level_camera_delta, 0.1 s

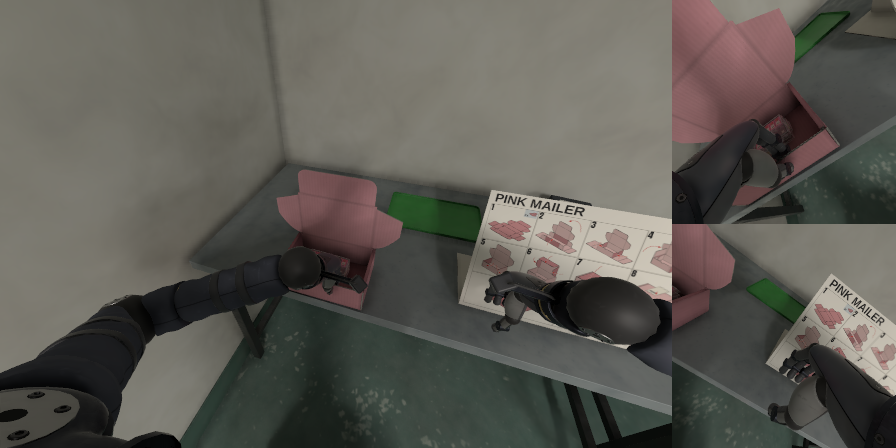R 312 458 269, -9 100 3, 30 0 95, 46, tips 14 16 124, 21 77 125, 3 78 125, -12 78 122, -27 80 109. L -14 538 381, 0 100 1, -32 1 -95, 0, tips 15 -41 124, 23 -54 125, 7 -54 126, -10 -43 56, -22 -42 51. Base. Head 17 41. Camera 600, 0 65 76, 100 0 0

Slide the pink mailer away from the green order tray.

R500500500500500500499t500500500i500500500m500499500r500500500l500501500 L500499496499500500500t499501500i500500500m500499501r500501501l501500500 B500500500
